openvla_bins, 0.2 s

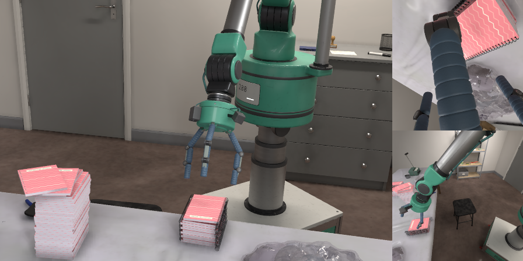R 30 127 1294, -15 97 -18, 17 21 96, 128. Camera 718, 3 -94 -35

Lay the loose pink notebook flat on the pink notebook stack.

130 110 128 125 128 128 255
